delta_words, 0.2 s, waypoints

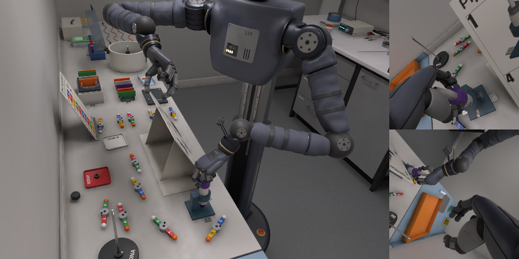R -91 455 843, -24 58 -78, 97 20 -15, 37, tips 15 20 124, 24 72 126, 6 73 125, -10 40 66, -22 39 60. L 79 756 785, 1 100 0, 91 -1 41, 28, tips 15 -26 124, 24 -68 125, 7 -69 125, -10 -40 59, -21 -40 53. Base. Camera 902, 3 57 82, 100 -6 0

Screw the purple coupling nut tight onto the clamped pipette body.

R right 0 close 1t500500500i500500500m500500500r500500501l500500500 L left 1 up 1 near 1 cw 11 close 15t504461482i497520494m499520492r500499498l500499498 B500500500
